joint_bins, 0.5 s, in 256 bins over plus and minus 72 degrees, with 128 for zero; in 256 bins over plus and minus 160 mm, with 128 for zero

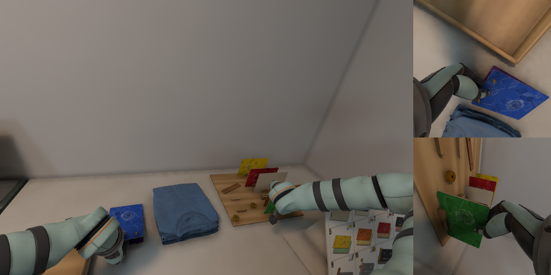R joints 87 118 -112 117 39 -75 83, 368 -669 108, -23 -76 -61, 94 -34 7, 0, tips 13 34 104, 18 44 106, 4 44 105. L joints 103 15 -96 72 -112 53 40, 567 -154 28, 68 -55 -49, 49 -15 86, 0, tips 13 -33 104, 18 -43 105, 4 -45 105. Torso joints 161. Base. Head -40 15. Camera 195 -63 546, 66 -62 -43, -63 -77 15

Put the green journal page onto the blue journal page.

146 141 142 138 154 114 101 0 128 128 128 128 128 128 128 128 128 129 123 133 112 149 144 101 32 127 137 129 128 118 129 128 121 129 128 128 128 128 128 128
